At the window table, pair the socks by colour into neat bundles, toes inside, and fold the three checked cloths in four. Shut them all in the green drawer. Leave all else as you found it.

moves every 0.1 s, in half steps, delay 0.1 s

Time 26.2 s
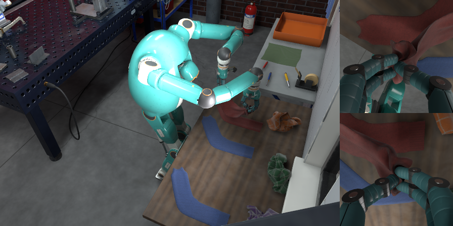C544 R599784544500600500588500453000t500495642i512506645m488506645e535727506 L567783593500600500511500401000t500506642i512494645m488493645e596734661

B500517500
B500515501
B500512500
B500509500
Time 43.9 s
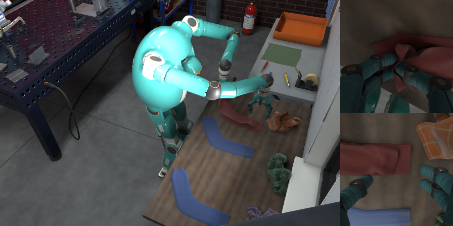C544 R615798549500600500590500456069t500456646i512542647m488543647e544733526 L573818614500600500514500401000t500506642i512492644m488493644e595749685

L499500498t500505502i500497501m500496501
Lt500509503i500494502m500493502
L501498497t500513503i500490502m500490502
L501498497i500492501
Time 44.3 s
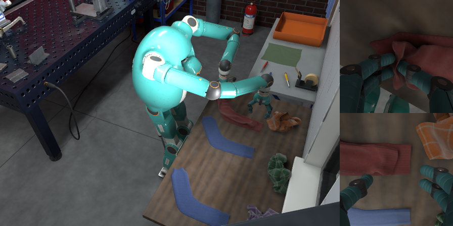C544 R615798549500600500590500456069t500456646i512542647m488543647e544733526 L573818613500600500514500401006t500512645i512488646m488488646e595750684

L501500497t500507500i500493500m500493500
L499500498i500497500m500497500
L500500496t500504500i500496500m500496500
L500500496i500497500m500497500
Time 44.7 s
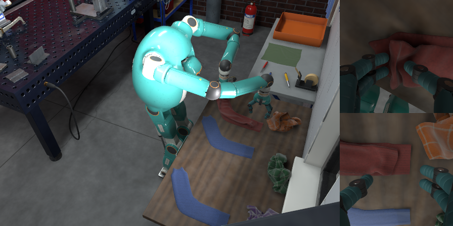C544 R615798549500600500590500456069t500456646i512542647m488543647e544733526 L573818613500600500514500401022t500520645i512481647m488481647e595750684

L500502496t500505500i500495500m500495500
L500502496
L500500496t500505500i500495500m500495500
L500500496m500496500
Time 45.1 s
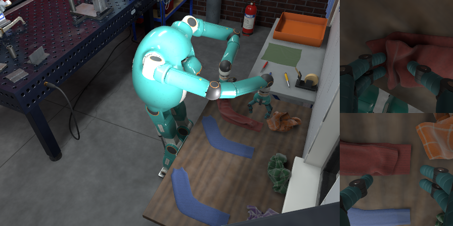C544 R615798549500600500590500456069t500456646i512542647m488543647e544733526 L573818612500600500514500401032t500525645i512476647m488476647e595750683

L502502495t500505500i500495500m500495500
L502502495i500496500m500496500
L500502496t500503500m500497500
L499506498i500498500
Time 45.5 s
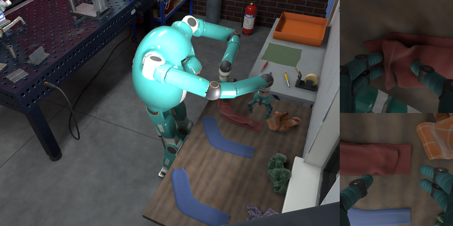C544 R615798549500600500590500456069t500456646i512542647m488543647e544733526 L574818611500600500514500401042t500530646i512471647m488471647e595750682

L500510500
L500510500
L500508500
L500508500
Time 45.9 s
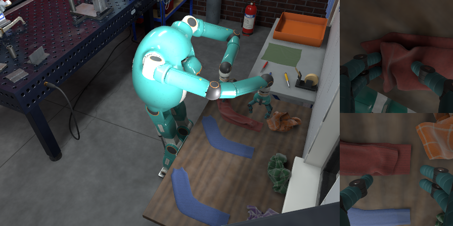C544 R615798549500600500590500456069t500456646i512542647m488543647e544733526 L574820610500600500514500401043t500531645i512470647m488471647e595751681

Lm500499500
hold
Lt500502500
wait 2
Lt500498500i500503500m500502500
Lt500491499i500508499m500507499
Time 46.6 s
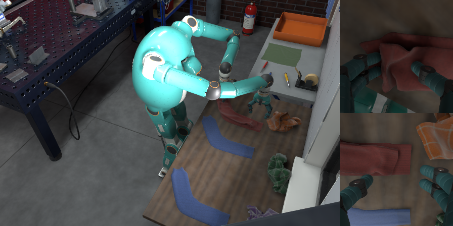C544 R615799549500600500590500456069t500456646i512542647m488543647e544734527 L574820610500600500513500401043t500530645i512470647m488470646e595751681

Lt500484496i500513497m500512497
Lt500483495i500513496m500513497
Lt500485496i500512497m500512497
Lt500495500i500505500m500506500
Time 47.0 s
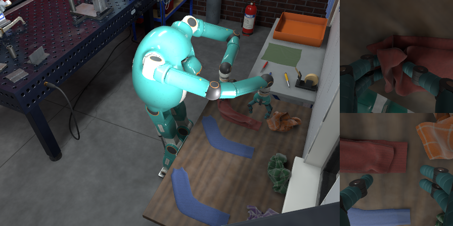C544 R615799549500600500590500456069t500456646i512542647m488543647e544733526 L574821610500600500513500401017t500515641i512482644m488481644e594752681

Lt500500502i500501501m500502501
Lt500504503i500497502m500498502
Lt500509503i500494502m500494502
Lt500511503i500492502m500492502
Lt500511503m500492502
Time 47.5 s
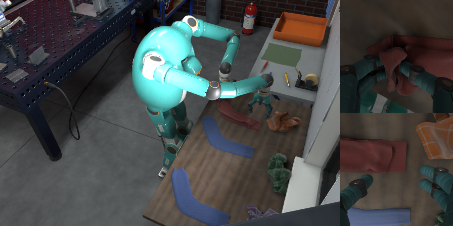C544 R615798549500600500590500456069t500456646i512542647m488543647e544733526 L574821610500600500514500401014t500514643i512483645m488484645e594752681

Lt500510503i500495501m500493502
Lt500505502i500498501m500497501
Lt500498500i500503500m500502500
Lt500493499i500507499m500506499
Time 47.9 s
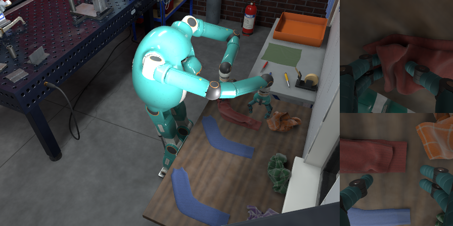C544 R615798549500600500590500456069t500456646i512542647m488543647e544733526 L574820610500600500514500401027t500522645i512477646m488478646e594751681

Lt500489497i500510497m500509498
Lt500488496i500510497m500510497
Lt500489496i500509497m500510497
Lt500493498
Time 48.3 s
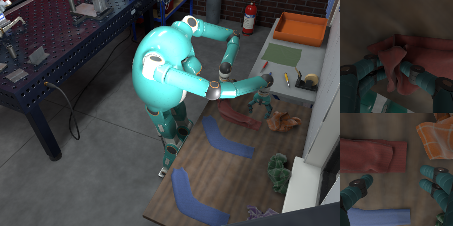C544 R615799549500600500590500456069t500456646i512542647m488543647e544733526 L574821610500600500514500401010t500512642i512486644m488485644e594752681

L500502500i500504499m500504499
Lt500495499i500505500m500505500
Lt500492497i500507498m500507498
Lt500489495i500510497m500509497
Lt500486493i500512495m500512495
Lt500485493i500512495
Lt500484492i500513495m500513495
hold
Lm500513495
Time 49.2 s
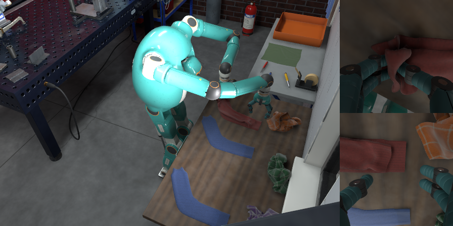C544 R615798549500600500590500456069t500456646i512542647m488543647e544733526 L574821610500600500514500401000t500508642i512491645m488491644e594752681

Lt500484492i500514494
Lm500513495
hold
Lt500483491m500514494
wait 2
L500498500
L501494497
L500488496e505488491
L501484493
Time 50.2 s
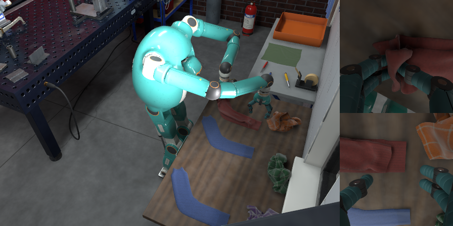C544 R615799549500600500590500456069t500456646i512542647m488543647e544733526 L574820610500600500514500401000t500508642i512491645m488491644e595751681

L501482493
L500482491
L500480491
L499480489
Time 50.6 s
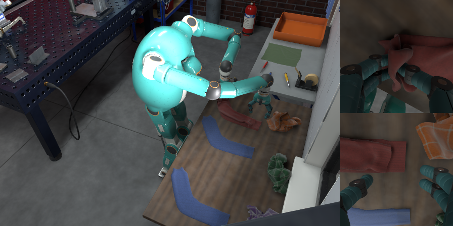C544 R615798549500600500590500456069t500456646i512542647m488543647e544733527 L574816608500600500514500401000t500508642i512491645m488491644e596749679

L500480487
L500480482
L502480481
L503480483
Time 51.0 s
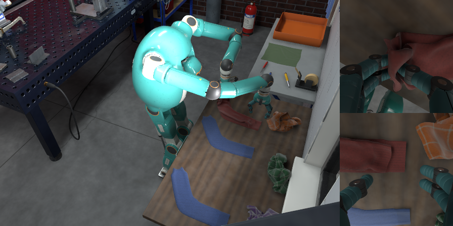C544 R615798549500600500590500456069t500456646i512542647m488543647e544733527 L574811605500600500514500401000t500508642i512491645m488491644e597747676

L502484486
L501488488
hold
hold
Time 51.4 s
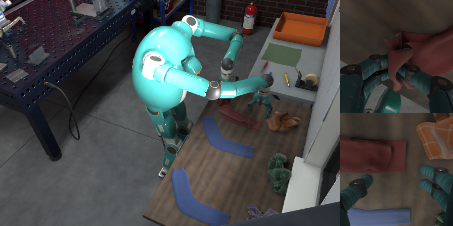C544 R615798549500600500590500456069t500456646i512542647m488543647e544733527 L575808602500600500514500401000t500508642i512491645m488491644e598745673

hold
hold
L501498493503500501500
L502496486507500501500
L503494479509500500500
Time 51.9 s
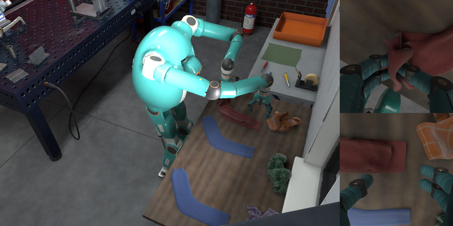C544 R615798549500600500590500456069t500456646i512542647m488543647e544733527 L575808601499600501514501401000t500508642i512491645m488491644e598745672

L503492474512500501500
L504492471512500501500
L505494469512500501500
L505496469512500501500
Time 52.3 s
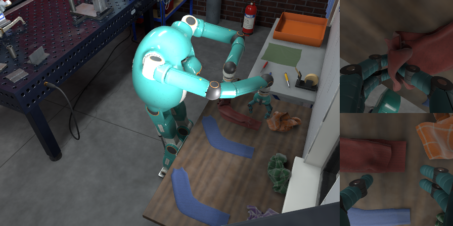C544 R615798549500600500590500456069t500456646i512542647m488543647e544733527 L576806596499600510514510401000t500508642i512491645m488491645e598744663

L504500471512500501500
L504504471512500501500
L503508470512500501500
L505510469509500500500
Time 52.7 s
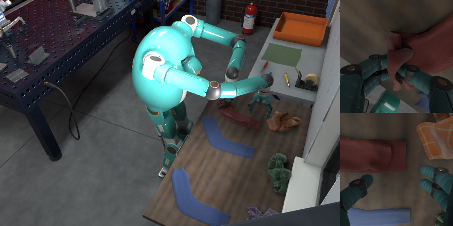C544 R615798549500600500590500456069t500456646i512542647m488543647e544733527 L577807589497598519513519403000t500508642i512491645m488491645e597744652

L503510470509500500500
L504510471510500502500
L505512473510500502500
L504518476509500500500
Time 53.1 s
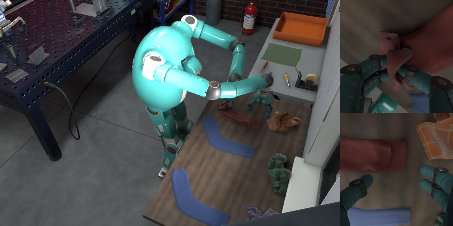C544 R615798549500600500590500456069t500456646i512542647m488543647e544733527 L578809583496596526513526404000t500507642i512491645m488491645e594744642

L501522479506500499500
L502524481506500499500i500515493
L502524481507500501500
L501518484
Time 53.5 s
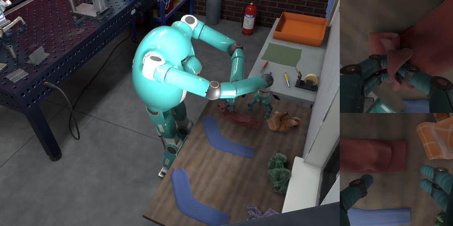C544 R615798549500600500590500456069t500456646i512542647m488543647e544733527 L579814579496595532513532406000t500507642i512490645m488490645e590745634

L501512488502500499500
hold
L502502499500500500500
hold
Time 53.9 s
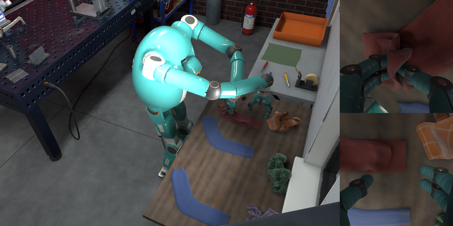C544 R615798549500600500590500456069t500456646i512542647m488543647e544733527 L579816577496594534513534407000t500507642i512490645m488490645e588746630

hold
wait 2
L499504498
L500506496
L499508494
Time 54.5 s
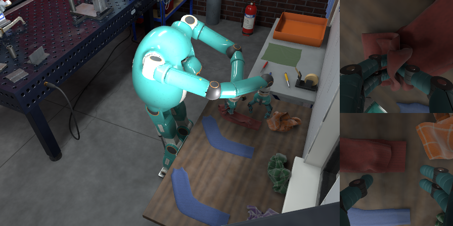C544 R615798549500600500590500456069t500456646i512542647m488543647e544733527 L579816577496594534513534407000t500507642i512490645m488490645e588746630

L499506494t500486493i500513495m500513495
L500502496t500490496i500509497m500509497
L501500497t500492497i500508497m500508497
L500498496t500496498i500505498m500505498
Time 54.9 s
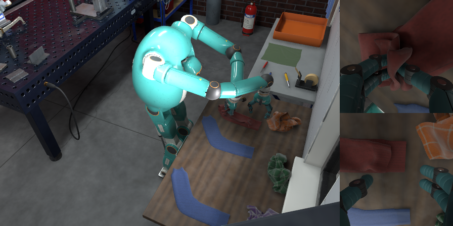C544 R615798549500600500590500456069t500456646i512542647m488543647e544733527 L579817576496594534513534407000t500508643i512490646m488490645e587747629

Lt500504501i500498500m500498500
L501498497t500510502i500492501m500492501
L501500497i500493501m500493501
L500500496t500512502i500490501m500490501
